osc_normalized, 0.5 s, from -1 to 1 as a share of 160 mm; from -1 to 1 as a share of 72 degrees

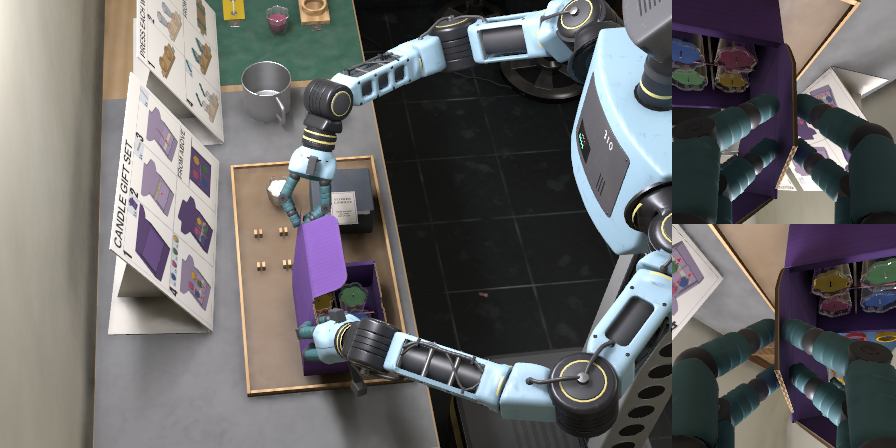R 592 -94 185, 29 60 -75, -94 32 -10, 0, tips 18 -10 130, 19 6 128, -19 10 130, -19 -6 128. L 591 149 185, 30 -60 -75, 94 34 10, 7, tips 18 12 132, 19 -11 131, -19 -11 131, -19 11 131. Base. Camera 722 1072 1663, -10 -61 -79, -99 13 2

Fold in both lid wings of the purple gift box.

[-0.130, 0.097, -0.020, 0.053, -0.018, -0.446, 1.00, 0.000, 0.000, 0.000, 0.000, 0.000, 0.000, 0.000, 0.000, 0.000, 0.000, 0.000, 0.000, -0.134, -0.102, -0.021, -0.051, -0.012, 0.446, 0.90, 0.005, -0.004, -0.002, 0.000, 0.000, 0.000, 0.000, 0.000, 0.000, 0.000, 0.000, 0.000, 0.000, 0.000, 0.000]
